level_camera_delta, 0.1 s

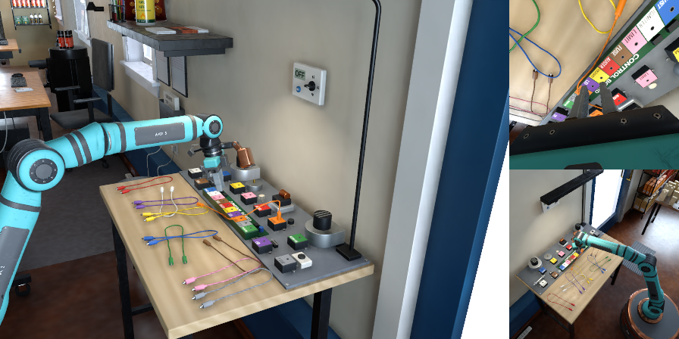R -109 668 1470, 19 98 -3, 17 0 99, 21. Camera 802, 1 38 93, 100 -2 0

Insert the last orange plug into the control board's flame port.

R469511516506521520500
